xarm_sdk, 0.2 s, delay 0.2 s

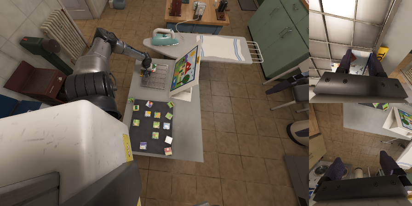R 499 43 588, 0 0 -100, 0 100 0, 94. L 263 660 24, -3 1 -100, -91 40 3, 45. Base. Head 75 69. Camera 174 54 814, 9 35 -93, 97 -26 0
right.set_servo_cartesian([499.1, 42.9, 588.4, 179.9, 0.0, 180.0])
right.set_gripper_position(850)
left.set_servo_cartesian([263.2, 659.8, 23.8, 178.2, -0.3, -113.8])
left.set_gripper_position(407)
base.move(0.0, 0.0, 0.0)
head.move(75.0, 68.7)

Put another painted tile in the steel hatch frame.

right.set_servo_cartesian([499.2, 42.7, 588.5, 179.9, 0.1, 180.0])
left.set_servo_cartesian([264.2, 659.4, 22.3, 177.9, -0.2, -113.8])
left.set_gripper_position(542)
head.move(75.0, 68.6)
